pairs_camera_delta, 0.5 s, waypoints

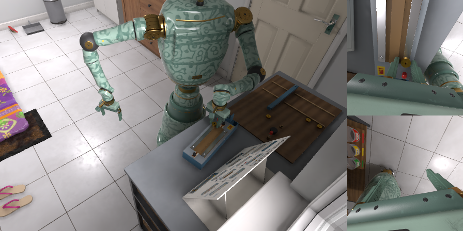R -390 2 1501, -3 68 73, -94 -27 21, 110. L 213 40 1224, -2 69 73, -72 -52 47, 32. Base. Camera 1798, 3 -68 -73

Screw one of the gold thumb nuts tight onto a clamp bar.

R: position x=+0 y=+0 z=+0 | L: position x=+0 y=+0 z=+0 rotation rx=+2.0 ry=-46.9 rz=-49.4 | base forward=+0 left=+0 turn_left=+0.0
